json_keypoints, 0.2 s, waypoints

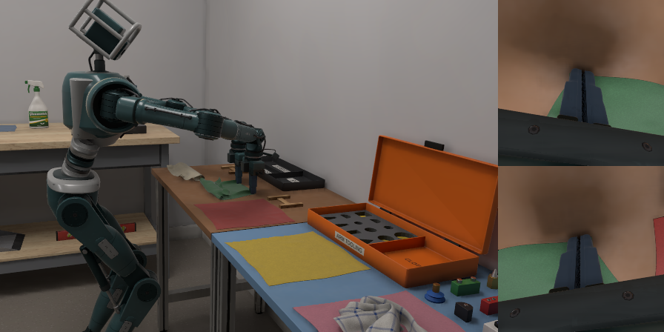R 547 -214 13, 1 1 -100, -1 -100 -1, 2. L 550 -60 13, 1 0 -100, -2 -100 0, 2. Base. Camera -182 -1872 526, 38 90 -23, 92 -39 3
{"right": {"points": [545.7, -215.2, 133.3, 546.7, -203.4, 13.4, 546.4, -225.5, 13.2]}, "left": {"points": [549.0, -60.0, 133.2, 549.8, -71.1, 13.3, 550.3, -49.2, 13.2]}, "base": [0.0, 0.0, 0.000]}

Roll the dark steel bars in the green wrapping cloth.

{"right": {"points": [539.2, -214.8, 145.3, 539.7, -202.3, 25.4, 539.4, -225.3, 25.2]}, "left": {"points": [541.7, -60.3, 147.2, 542.7, -70.4, 27.2, 542.9, -50.4, 27.2]}, "base": [0.1, 0.1, 0.000]}
